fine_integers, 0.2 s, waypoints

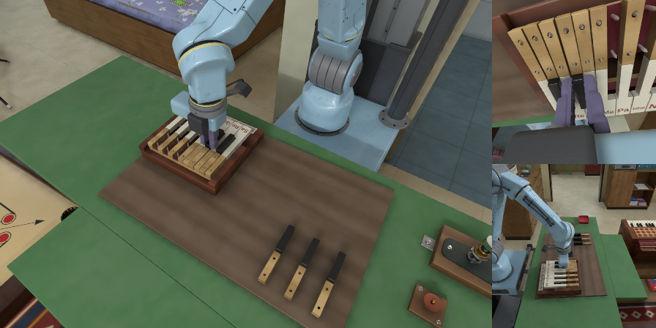R 461 -96 69, 0 -2 -100, 5 -100 2, 11. Camera 787 209 520, -54 -36 -76, -57 82 1
46071,-9554,6916,31256,756,4,1134

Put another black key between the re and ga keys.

46007,-9423,6816,31223,748,128,2682
